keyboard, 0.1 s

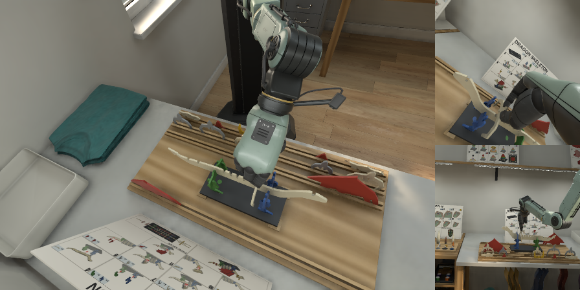R 30 474 212, -10 100 -1, -48 -5 -87, 2, tips 19 41 148, 21 70 150, 8 54 76, -13 51 67. Base. Camera 656, -12 84 53, 99 14 0

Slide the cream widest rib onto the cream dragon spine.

> a1 e1 x1
